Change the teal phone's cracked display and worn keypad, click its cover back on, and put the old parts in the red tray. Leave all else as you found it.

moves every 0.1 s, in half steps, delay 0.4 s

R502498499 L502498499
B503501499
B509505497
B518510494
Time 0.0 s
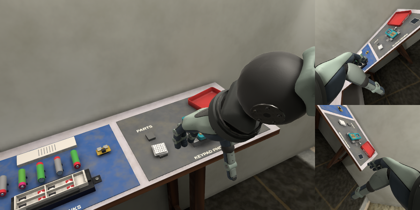C534 R596600376501600500443500582080t513490603i518589604m503590605r489590602e675547352 L513579327500600500557500418081t513510603i518411604m503411605r489410602e524543243

R496502501 B528515492
B537519489
B545522487
B551525485
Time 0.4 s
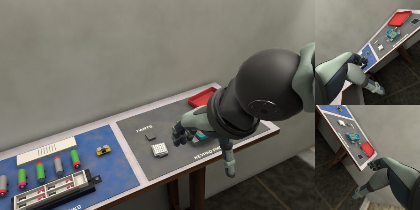C534 R595600377501600500444500583080t513490603i518589604m503590605r489590602e674547353 L512578328499600500556501417081t513510603i518411604m503411605r489410602e523543245

B555528484
B557530483
B560530482
B560530482
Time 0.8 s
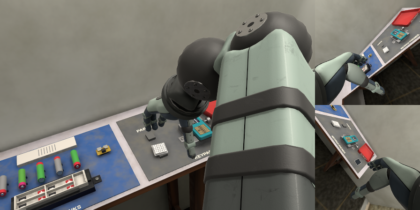C534 R582600387501600500446500584080t513490603i518589604m503590605r489590602e662547359 L498578341500600500553500415081t513510603i518411604m503411605r489410602e508543256

B559529482
B555528483
B551526485
B545523487
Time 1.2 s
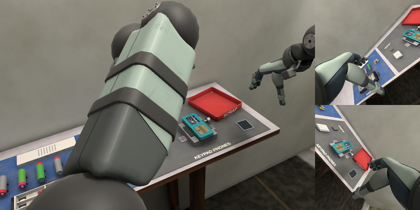C534 R564600402501600500451500587080t513490603i518589604m503590605r489590602e643547370 L477578361500600500549500413081t513510603i518411604m503411605r489410602e484543274

B537519489
B529515491
B520510493
B511506496
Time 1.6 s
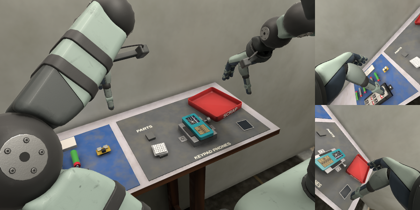C534 R549600418501600500455501589080t513490603i518589604m503590605r489590602e625547382 L460579381500600500545500411081t513510603i518411604m503411605r489410602e461543294

hold
L505498496
hold
hold
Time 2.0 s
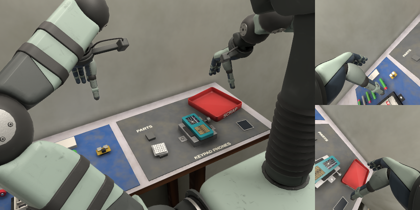C534 R541600426501600500457501590080t513490603i518589604m503590605r489590602e616547389 L451579391500600500543500409081t513510603i518411604m503411605r489410602e450543306

hold
hold
hold
hold
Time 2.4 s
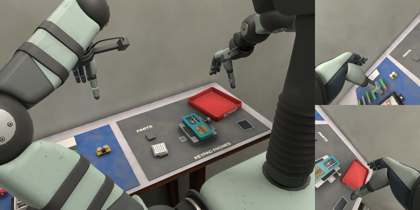C534 R542600425501600500457500590080t513490603i518589604m503590605r489590602e615547389 L452578390500600500542500409081t513510603i518411604m503411605r489410602e449543306

hold
Ri499500500m500494500r500499500
Ri497500500m500472495r500483501
Ri496500500m501453477r501456489
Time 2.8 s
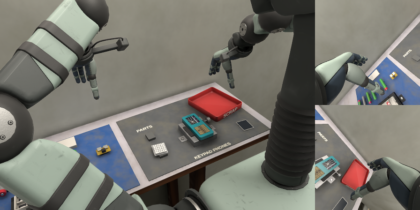C534 R541600426501600500457501590080t513490603i518589604m503590605r489590602e615547389 L452579391500600500542500409081t513510603i518411604m503411605r489410602e449543307

Ri496500500m502456463r502447464
Rm502475466r502463455
Rm501492480r501486465
Rm500498493
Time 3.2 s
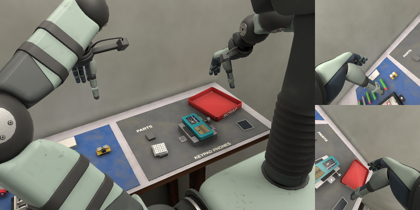C534 R541600426501600500457500590078t513490603i516589604m503572604r489580603e615547389 L452579391500600500542500409081t513510603i518411604m503411605r489410602e449543307

Rm500499495r500500495
R502500499500498500500t500501501i500498501 L503500500500502500500t500499501i500502501m500502500r500502500
R506504500500486500500t500505501i500495501 L515508503500508500500t500495501i500505501m500505500r500505500
R511508501500474500500t500508501i500492498r500500499 L531516508500516500500t500492501i500508501m500508500r500508500
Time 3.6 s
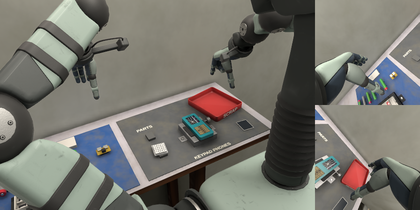C534 R541600426501600500457500590060t513489603i513588604m505537566r491534559e615547389 L452579391500600500542500409081t513510603i518411604m503411605r489410602e449543307

R515510503500468500500t500510497i500490493 L547524512500526500500t500492501i500510500m500510500r500510500
R517510501500468500500t500510494i500490489 L558528516500534500500t500494500i500505500m500506500r500505500
R516510500501468502500i500491488 L564530516500538500500t500495500i500504500m500505500r500505500
R514510498501466502500i500491492 L564532516500538500500t500496500i500503500m500504500r500504500
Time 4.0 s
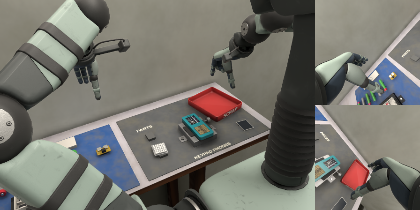C534 R542601426501600500452501587056t513491604i513584605m505537563r491534556e616548390 L453580391500600500539500408081t513507604i518415605m503414605r490413602e448544307

R516510500500466500500i500496496 L565532517500538500500t500496500i500504500m500502500
R515510503500466500500t498496491i500497499 L565532517502538499500t500486500i500509500m500504500
R515510503500468500500t499499488i500498500 L564532516500538497500t500497500i500501500m500501500
R516510500500468500500t499505490 L564534516499538498500t500502500i500498500
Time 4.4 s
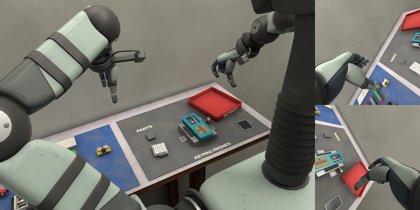C534 R545603426501600500432500574032t517509603i513570593m505536563r491534555e625555391 L466586395500600500515500401065t513499604i518422605m503422605r490421602e446546309

R514510498500466500500t500507494 L565532517500540500500t500506500i500496500
R513510500500466500500t500504497 L564532516500538500500e498516544
R514510501500468500500t501504499 L563532517502538499500e500516545
R514510501500468500500t500502499i500499500 L563532517502538499500e505514546
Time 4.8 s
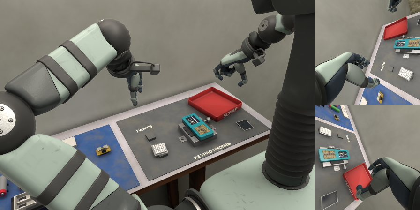C534 R548606427501600500416500555032t513506595i513566591m505536563r491534555e631561393 L479593399500600500487500401052t513491605i518428605m504425605r490424602e445548314

R516510500500468500500t500504499i500496499m500500499r500500499 L564532516502538499500
R516510500500468500500t500501500i500499500m501500500r501500500 L564532516499538498500
R513508500501466502500i500501500m501500500 L564532516499538498500
R513510500501466502500m500500501r500500501 L563534517500538500500
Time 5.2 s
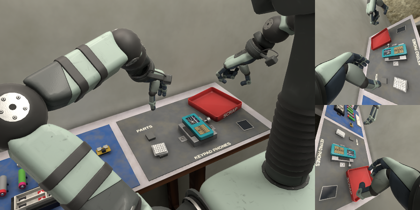C534 R551608427501600500406500533026t513512591i513565591m505536563r491534555e635566393 L493600403500600500460500408059t513496605i518425605m503425605r490424602e445550322

R513510500500468500500m499500500 L560538514502538499500
R513510500500468500500 L557542514502538499500
R513510500500466500500 L550550512502538499500
R513510500500466500500 L540554510500536500500
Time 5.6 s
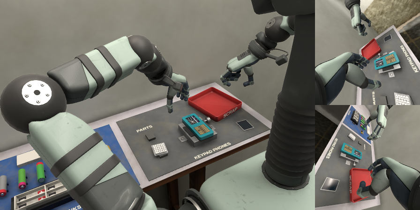C534 R554611427500600500400500509024t513514591i513564591m506536562r492534555e636569394 L507607407500600499436499423059t513496605i518425605m503425605r490424602e448552333

R513508500502468499500e485496513 L526556506500532500500
R513510500502468499500 L514552501502528499500
R511510498500470500500 L503540497500516497500
R511508498500474500500 L500526497e496522514
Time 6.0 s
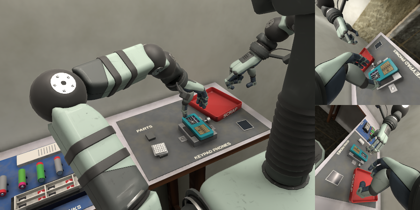C534 R557613428499600500401499484024t513514591i513565591m505536562r492534556e636570395 L519617411500600500417500444059t513496605i518425605m503425605r490424602e453556344

R506502498502484499500 L499512496500500500500e497514508
hold
R500498497500500500500 L499498498
hold
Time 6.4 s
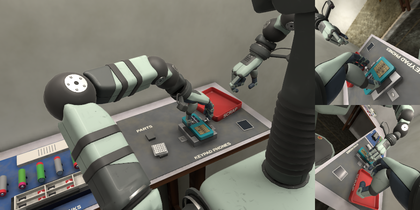C534 R560615428499600500407499462024t513514591i513565591m505536562r492534556e633569397 L521627412500600500409500458059t513496605i518425605m503425605r490424602e455561350

hold
hold
R497498497
hold
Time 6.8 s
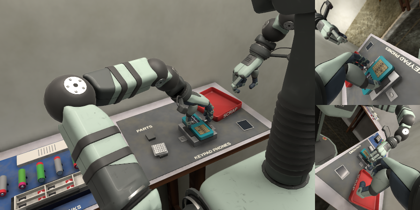C534 R561616428500600500409500458024t513514591i513565591m505536562r492534556e632568397 L521628412500600500409500458059t513496605i518425605m503425605r490424602e454563351

L499498496
hold
L499498496
hold
hold
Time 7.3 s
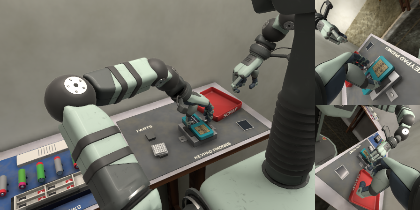C534 R560616428500600500409500458024t513514591i513565591m505536562r492534556e632568397 L521628412500600500409500458059t513496605i518425605m503425605r490424602e454563351

hold
L497500497
L496502495
L496506495
L497512497
L499516498
L499518498
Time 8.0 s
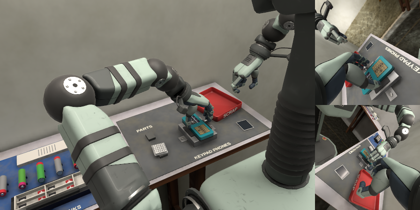C534 R560616428500600500409500458024t513514591i513565591m505536562r492534556e632568397 L521628411500600500409500458059t513496605i518425605m503425605r490424602e454563351

L500514497
L500508497
hold
hold
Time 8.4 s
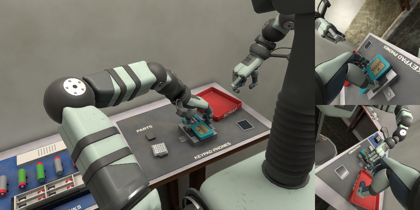C534 R560616428500600500409500458024t513514591i513565591m505536562r492534556e632568397 L521631411500600500409500458059t513496605i518425605m503425605r490424602e454564351

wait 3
L497498497
L497494497t500499500i500501500m500502501r500502500
Lt500496500i500504500m500505500r500505500
Lr500505500
Lt500496500i500504500m500505500r500505500
Lt500496500i500505500m500505500r500505500
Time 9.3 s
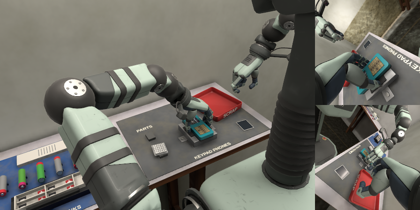C534 R560616428500600500409500458024t513514591i513565591m505536562r492534556e632568397 L521633411500600500409500458059t513496605i518425605m503425605r490424602e453565352

Lt500496500i500505500m500505500r500505500
Lt500496500i500501500m500499500r500501500
Lt500493500i500503500m500502500r500501500
Lt501479497i500510499m500506499r500503500
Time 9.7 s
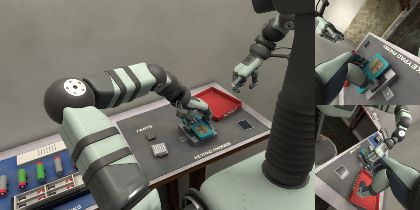C534 R560616428500600500409500458024t513514591i513565591m505536562r492534556e632568397 L521632411500600500409500458051t513493605i518429605m503429605r490429602e453564352

Lt502468492i500518497m500511498r500505499
Lt503466490i499520496m500512497r500506499
L500496497t503465489i499522495m500514496
L500492497
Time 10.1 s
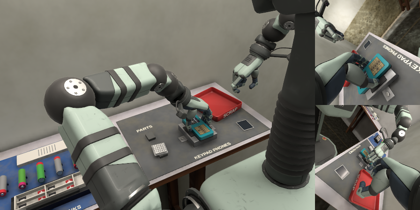C534 R560616428500600500409500458024t513514591i513565591m505536562r492534556e632568397 L521632411500600500409500458047t513491605i518431606m503430606r490431602e453564352

L499488498
L499484498m501514497
L499480498
L497480497
L500484497500498500500
L499482498
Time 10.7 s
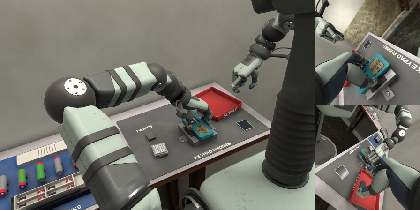C534 R560616428500600500409499458024t513514591i513565591m505536562r492534556e632568397 L521632411500600499409500458044t513489605i517432605m503432605r489431602e454564352

L500482497
L500482497
L500486497t500464489m500512497r501505500
L499490498
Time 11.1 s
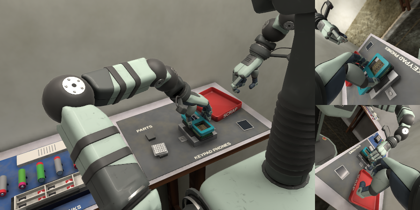C534 R560616428500600500409500458024t513514591i513565591m505536562r492534556e632568397 L521628411500600500409500458044t514489605i517432605m503432605r489433602e454562350

hold
hold
hold
R489500491 L485498489t499470492i500518497m501511498
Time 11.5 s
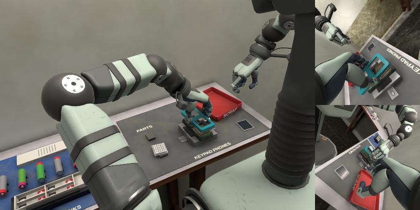C534 R560616428500600500409500458024t513514591i513565591m505536562r492534556e632568397 L521624411500600500410500457044t514489605i517432605m503432605r490433602e454561349

R478502484 L470498481t498475494i500515498m501509498r500504499
R463504476 L448496471t498478496i501513499m501508499
R451506468 L430498462t499480497i500511499r500503500
R439510460 L415496454t499481497i500510499m500507499e445508442
R430512455498498501500 L409496449t500482498i500509499m500506499r500502500e444512435
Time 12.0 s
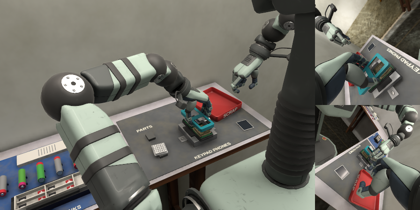C534 R560616428500600500409499458024t513514591i513565591m505536562r492534556e632568397 L520624411500600500409500458044t514489605i517432605m503432605r490433602e454560349

R425512453 L406496449t500483498i500508499e448512428
R424512452500500503500 L406496449e456512427
R428512454 L407496448t500484498i500507499m500505499e461514428
R431512457 L407496448e466514427
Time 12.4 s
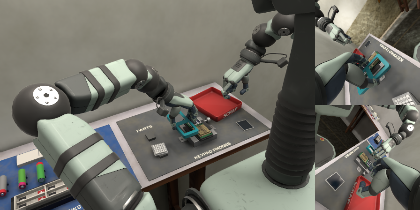C534 R550617422500600500409500458024t513514591i513565591m505536562r492534556e629568399 L506624404500600500410500457045t512491605i518433605m504433606r490432602e444561339

R440516462 L409496449t501484498e472516431
R451522468 L407496451e478516437
R469526479500500503500 L415496454t501485498e484514445
R484530487 L425496459e489512454
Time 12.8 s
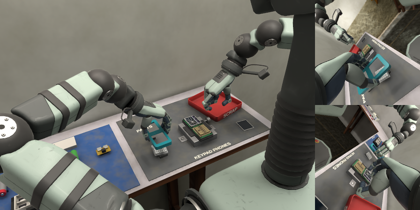C534 R534620413499600499409499458024t513514591i513565591m505536562r492534556e622567404 L486623393501600500410501457046t512491605i518433605m503433606r490432602e433564322

R496526495 L441496466
R500516500 L452496472
R503508500 L467498481500500503500
L478498487
